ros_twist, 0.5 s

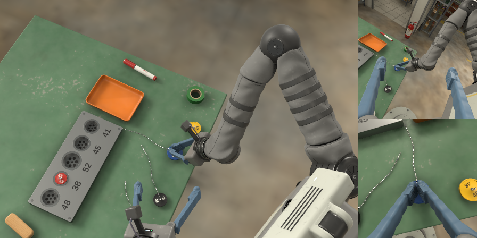R 464 -122 31, 57 11 -81, 19 -98 0, 0. L 326 102 418, 36 -83 -44, -82 -50 27, 124. Camera 149 378 1475, 24 -37 -90, -76 -65 7

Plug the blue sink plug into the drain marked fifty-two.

right_twist: {linear: {x: 0.079, y: 0.052, z: 0.112}, angular: {x: 0.00, y: -0.01, z: -0.06}}
right_gripper: {position: 0.000}
left_twist: {linear: {x: 0.000, y: 0.000, z: 0.000}, angular: {x: 0.00, y: 0.00, z: 0.00}}
left_gripper: {position: 0.124}
